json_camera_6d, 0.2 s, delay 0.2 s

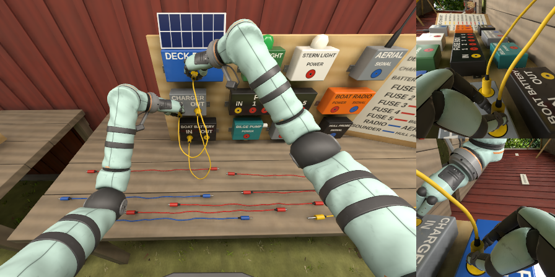R -45 -204 490, -14 2 99, -98 -12 -13, 2, tips 17 30 104, 13 51 105, 6 38 52. L -113 -101 586, 13 5 99, -99 12 12, 2, tips 21 -29 104, 13 -48 105, 6 -38 52. Base. Head 0 36. Camera 563, 0 -72 -69
{"right": {"position": [-0.045, -0.204, 0.490], "rotation": [-0.115, 0.993, -0.040, -0.984, -0.119, -0.134], "gripper": 0.002, "thumb": [0.017, 0.030, 0.104], "index": [0.013, 0.051, 0.105], "middle": [0.006, 0.038, 0.052]}, "left": {"position": [-0.113, -0.101, 0.586], "rotation": [0.118, 0.991, -0.063, -0.985, 0.125, 0.118], "gripper": 0.002, "thumb": [0.021, -0.029, 0.104], "index": [0.013, -0.048, 0.105], "middle": [0.006, -0.038, 0.052]}, "base": [0.000, 0.000, 0.000], "head": [-0.002, 0.631]}

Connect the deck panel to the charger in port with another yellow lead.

{"right": {"position": [-0.042, -0.208, 0.499], "rotation": [-0.112, 0.993, -0.034, -0.986, -0.116, -0.119], "gripper": 0.001, "thumb": [0.017, 0.061, 0.087], "index": [0.020, 0.019, 0.087], "middle": [0.005, 0.037, 0.053]}, "left": {"position": [-0.115, -0.104, 0.595], "rotation": [0.116, 0.991, -0.059, -0.987, 0.122, 0.103], "gripper": 0.000, "thumb": [0.013, -0.060, 0.088], "index": [0.020, -0.017, 0.086], "middle": [0.005, -0.038, 0.052]}, "base": [0.000, 0.000, 0.000], "head": [-0.005, 0.628]}
